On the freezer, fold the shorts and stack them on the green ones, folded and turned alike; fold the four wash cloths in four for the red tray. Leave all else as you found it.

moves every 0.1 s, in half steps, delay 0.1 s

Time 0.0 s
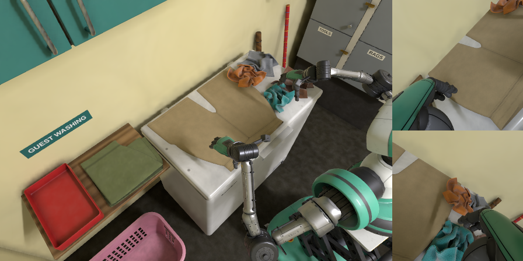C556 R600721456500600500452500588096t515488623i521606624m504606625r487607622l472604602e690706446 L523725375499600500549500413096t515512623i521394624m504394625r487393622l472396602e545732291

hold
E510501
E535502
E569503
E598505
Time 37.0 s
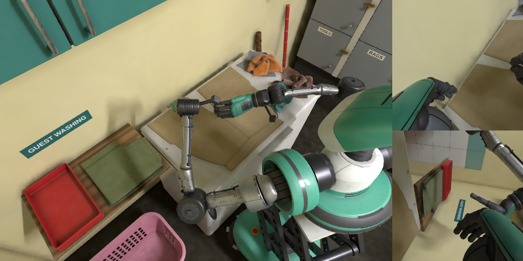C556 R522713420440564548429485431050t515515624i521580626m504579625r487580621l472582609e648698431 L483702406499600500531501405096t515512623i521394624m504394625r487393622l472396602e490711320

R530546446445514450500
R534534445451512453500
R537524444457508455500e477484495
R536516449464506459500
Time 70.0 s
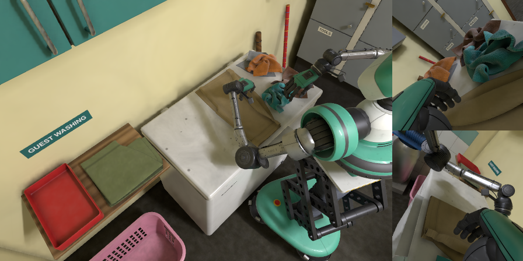C556 R610729452484598494409483463049t514515624i521579625m504579625r488580621l472582609e721693475 L557753480506597524428521434055t515488624i521418625m504418625r487418622l472415609e547735377

L506510500
L510520498
L511524499
L511520499
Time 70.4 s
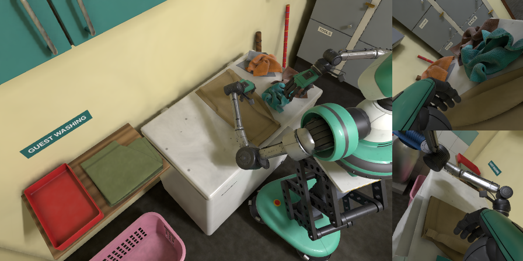C556 R610729452484598494409483463049t514515624i521579625m504579625r488580621l472582609e721693475 L558756480505597524428520434055t515488624i521418625m504418625r487418622l472415609e548736376

L510516501
L509512505
L507510507
L510506507
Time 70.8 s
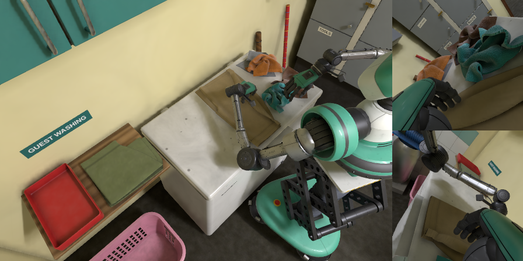C556 R610729452484598494409483463049t514515624i521579625m504579625r488580621l472582609e721693475 L560759481505597524428520434055t515488624i521418625m504418625r487418622l472415609e550737376

L513502509
L515500511
L518500513
L521500516
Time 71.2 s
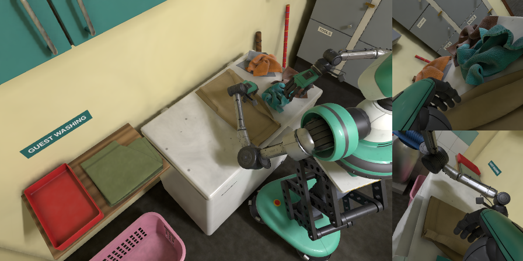C556 R610729452484598494409483463049t514515624i521579625m504579625r488580621l472582609e721693475 L563760483505597524428520434055t515488624i521418625m504418625r487418622l472415609e551738378

L525498520
L525498520
L516500512
L504500504501500499500
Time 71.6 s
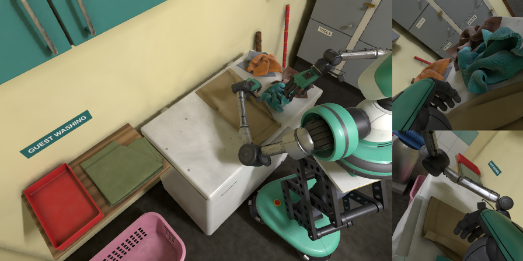C556 R610729452484598494409483463049t514515624i521579625m504579625r488580621l472582609e721693475 L568760487505597524428520434056t515489624i521418625m504418625r487418622l472415609e552739382

L500500500
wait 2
Lt501499500
Lt501499501
hold
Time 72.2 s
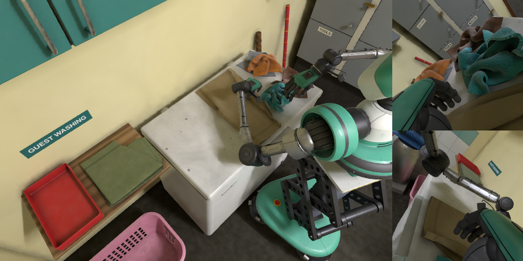C556 R610729452484598494409483463049t514515624i521579625m504579625r488580621l472582609e721693475 L568760487506597524428521434056t515489625i521418625m504418625r487418622l472415609e552739381

hold
Lt501498500
L503498503501500499500
L508496510504500496500
L512494514507502495500
L515494516507502495500
